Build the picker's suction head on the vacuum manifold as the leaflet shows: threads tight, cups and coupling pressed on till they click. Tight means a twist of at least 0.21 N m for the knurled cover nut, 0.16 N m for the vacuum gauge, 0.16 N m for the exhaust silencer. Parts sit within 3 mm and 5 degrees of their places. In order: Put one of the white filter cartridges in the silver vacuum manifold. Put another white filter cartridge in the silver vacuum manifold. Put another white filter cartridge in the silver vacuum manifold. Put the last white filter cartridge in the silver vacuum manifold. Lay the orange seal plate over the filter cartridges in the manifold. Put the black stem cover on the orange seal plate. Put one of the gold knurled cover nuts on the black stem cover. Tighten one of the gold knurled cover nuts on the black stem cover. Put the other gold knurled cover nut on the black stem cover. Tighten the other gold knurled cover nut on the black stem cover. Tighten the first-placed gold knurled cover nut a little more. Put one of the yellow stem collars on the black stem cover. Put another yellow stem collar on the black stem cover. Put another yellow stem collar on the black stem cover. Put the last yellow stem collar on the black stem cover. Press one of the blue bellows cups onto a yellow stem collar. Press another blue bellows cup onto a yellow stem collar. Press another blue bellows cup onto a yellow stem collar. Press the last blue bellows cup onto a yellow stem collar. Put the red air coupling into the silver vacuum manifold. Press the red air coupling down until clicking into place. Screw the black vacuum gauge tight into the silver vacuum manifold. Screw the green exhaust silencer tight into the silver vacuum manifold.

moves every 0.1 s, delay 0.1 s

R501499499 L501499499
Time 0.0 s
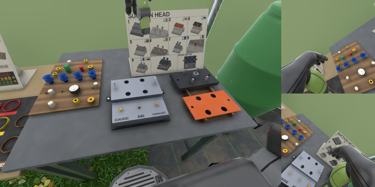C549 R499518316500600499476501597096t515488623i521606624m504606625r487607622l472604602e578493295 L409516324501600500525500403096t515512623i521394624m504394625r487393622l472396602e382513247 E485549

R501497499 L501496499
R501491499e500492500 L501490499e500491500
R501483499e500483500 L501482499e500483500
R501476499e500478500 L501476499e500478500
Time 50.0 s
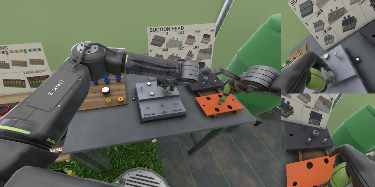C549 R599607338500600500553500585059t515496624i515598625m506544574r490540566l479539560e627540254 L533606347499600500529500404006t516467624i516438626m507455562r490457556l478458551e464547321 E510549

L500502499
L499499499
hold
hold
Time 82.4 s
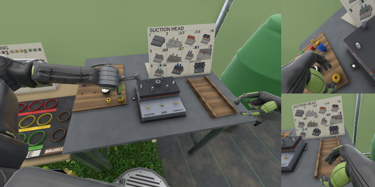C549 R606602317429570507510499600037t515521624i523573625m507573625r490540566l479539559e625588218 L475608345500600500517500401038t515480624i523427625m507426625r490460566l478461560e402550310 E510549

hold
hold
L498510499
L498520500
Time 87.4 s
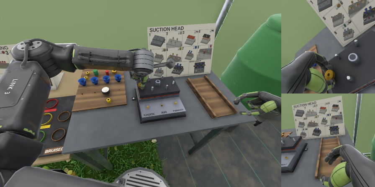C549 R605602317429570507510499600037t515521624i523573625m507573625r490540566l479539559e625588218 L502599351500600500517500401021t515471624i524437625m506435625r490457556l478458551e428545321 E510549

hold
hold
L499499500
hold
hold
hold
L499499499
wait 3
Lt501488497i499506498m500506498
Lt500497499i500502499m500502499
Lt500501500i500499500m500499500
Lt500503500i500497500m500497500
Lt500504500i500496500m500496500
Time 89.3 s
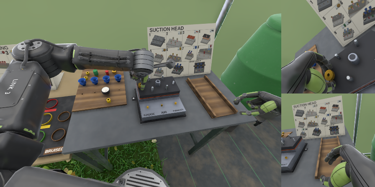C549 R605602317429570507510499600037t515521624i523573625m507573625r490540566l479539559e625588218 L502599351500600500517500401031t515477624i524431625m506430625r490458557l478459552e429545321 E510549

L507501513i500499500r500501506l500501504
L510502520r500500504l500500502
L498501509r500499503l500500502
L483500496t500494499r500500502
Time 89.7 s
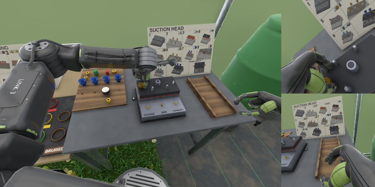C549 R605602317429570507510499600037t515521624i523573625m507573625r490540566l479539559e625588218 L505600357500600500516500401036t515481625i524430625m506430625r490459563l478460556e432546322 E510549

L474499496
L473500497t493495499l501500501
L483500481t491490499r500500501e488497496
L499500468t493487498
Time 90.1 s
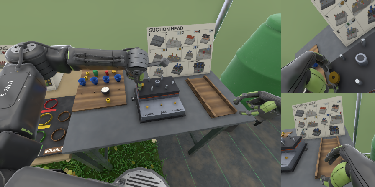C549 R605602317429570508510499600037t515521624i523573625m507573625r490540566l479539559e624588218 L496600354500600500517500401036t516481625i524430625m506430625r490460565l479460558e424547321 E510549

L513499480t499496500l500501501
L521498499t501501501
L526499500t502503501i500508499
L523499499i500510499
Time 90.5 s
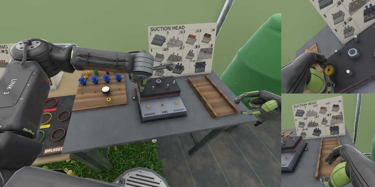C549 R606601317429570507510499600037t515521624i523573625m507573625r490540566l479539559e625588218 L502599349500600501518501402034t514475624i524424626m505427625r490460566l479461559e429545321 E510549

L512500515i500507499
L497500530i500501500m501510498e499499500
L485499518i500498501m501504500
L478499500m500501500
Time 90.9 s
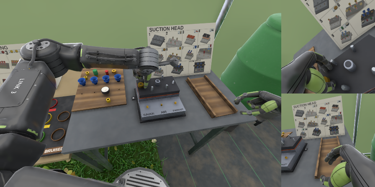C549 R605602317429570508510499600037t515521624i523573625m507573625r490540566l479539559e624588218 L505600356500600500517500401030t515477625i524432625m506430625r490460566l479461559e432546322 E510549

L474500496i500499500m500499500
L474500497t492498499
L484500481t490492499
L499500468t492489498
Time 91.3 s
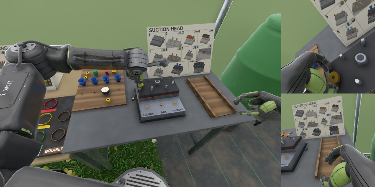C549 R605602317429570507510499600037t515521624i523573625m507573625r490540566l479539559e624588218 L496600354500600500517500401037t516482625i524430625m507430625r490460566l479461559e424546321 E510549

L513499480t498496499
L521499499t501500500e520496505
L526500500i501507499
L523499499t502502501i500509499
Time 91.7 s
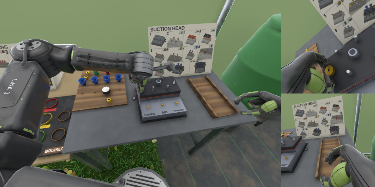C549 R606601317429570507510500600037t515521624i523573625m507573625r490540566l479539559e625587217 L502599349500600501518501402034t513475624i524425626m506427625r490460566l479461559e429545321 E510549

L513499515i500507499
L497500530i500501500m500510498
L485499518i500498500m500504499
L478499499m500500501
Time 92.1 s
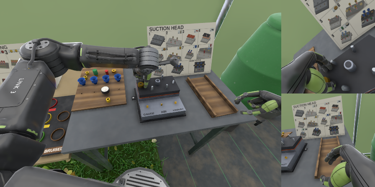C549 R605601317429570508510499600037t515521624i523573625m507573625r490540566l479539559e624588218 L505599357500600500517500401031t515477625i524432625m506431625r490460566l479461559e432545322 E510549

L474499496m500499500
L474499497t492497499m500499500e478497494
L485500481t490491498e489496497
L500500468t493489498
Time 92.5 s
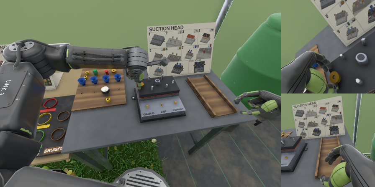C549 R605601317429570507510499600037t515521624i523573625m507573625r490540566l479539559e625588218 L496599354500600500517500401036t516481625i524430625m506430625r490460566l479461559e424546321 E510549

L513499481t499497499
L521499499t502500500
L526499499t503502501i500507500
L523500499i500509499
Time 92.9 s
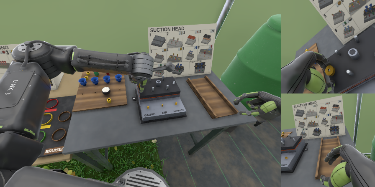C549 R606602317429570507510499600037t515521624i523573625m507573625r490540566l479539559e625588217 L502600349500600501518501402035t514476624i524424626m506427626r490460566l479461559e428546321 E510549

L513500515i500507499
L498499530i500501500m500510498
L485499518m500504499e489499498
L478499499i500498500m500501500e482497496
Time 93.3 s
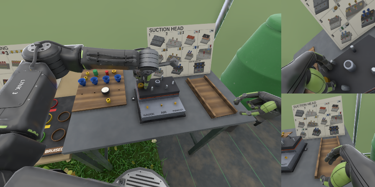C549 R605602317429570507510499600037t515521624i523573625m507573625r490540566l479539559e624588218 L505600356500600500517500401031t516477625i524431625m506430625r490460566l479461559e432547322 E510549

L474499496t497499500m500499501e477497494
L474500497t492497499i500499500
L484500481t490492499m500499500
L500499469t493489498
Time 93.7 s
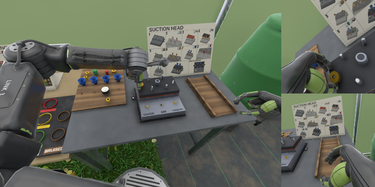C549 R605601317429570508510499600037t515521624i523573625m507573625r490540566l479539559e624588218 L496600354500600500517500401036t516481625i524430625m506430626r490460566l479461559e424546321 E510549

L513499481t499497500
L521499499t501500500
L526499499t502502500i501507499
L524499499i501509499
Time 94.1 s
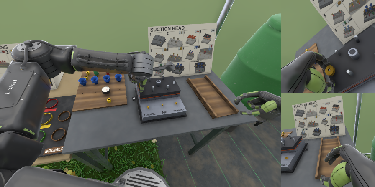C549 R606601317429570507510499600037t515521624i523573625m507573625r490540566l479539559e625588218 L502600349500600501518501402035t514476624i524424626m506427626r490460566l479461559e428546321 E510549

L513500516t501501500i500508499m501507499e511497502
L498500530i500501500m500510498
L485498518i500498500m500504499
L478499499m499500500
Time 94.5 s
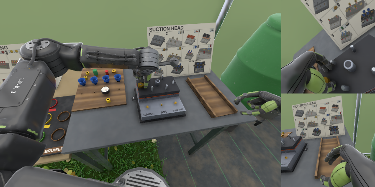C549 R605602317429570508510499600037t515521624i523573625m507573625r490540566l479539559e624588218 L505600356500600500517500401031t515477624i524432625m506431625r490460566l479461559e432545322 E510549

L474499496m500499500
L474499497t492497500
L485500482t490491499
L500500469t494489499
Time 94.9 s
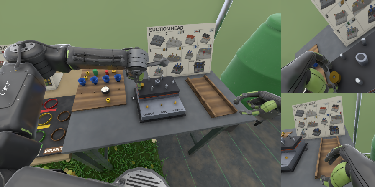C549 R605601317429570507510499600037t515521624i523573625m507573625r490540566l479539559e625588218 L496600354500600500517500401036t516481625i524430625m506430625r490460566l479461559e424546321 E510549

L514499481t500497499
L521499499t502500500e523498506
L526499499t502502500i500507499e526498506
L523499499i500510499e521497504
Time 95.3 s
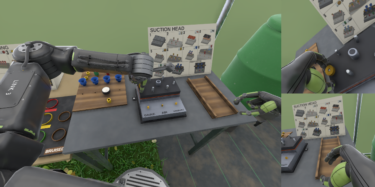C549 R606602317429570507510499600037t515521624i523573625m507573625r490540566l479539559e625589217 L502601349500600501518501402035t514475624i524424626m506427626r490460566l479461559e428547321 E510549

L512500516i499507499m501507499
L498499530i500501500m501510498
L485498518i500498500
L478500499m500501500
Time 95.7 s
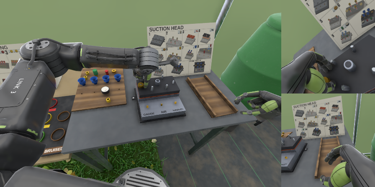C549 R605601317429570508510499600037t515521624i523573625m507573625r490540566l479539559e624588218 L505599356500600500517500401031t515477624i524432625m507431625r490460566l479461559e432546322 E510549

L474500497m500499500
L474500497t492498500
L484500482t490492499m500499500
L500500468t494489499e504498501
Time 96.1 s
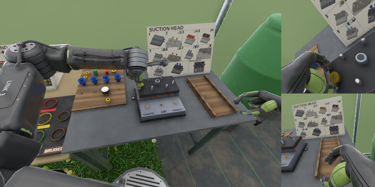C549 R605601317429570507510499600037t515521624i523573625m507573625r490540566l479539559e625588218 L496599354500600500517500401036t516482625i524430625m507430625r490460566l479461559e424546321 E510549

L514500480t499496500e514495504
L521499499t502500500i500502500e520497505
L526499499i501507499
L523498499i500509499
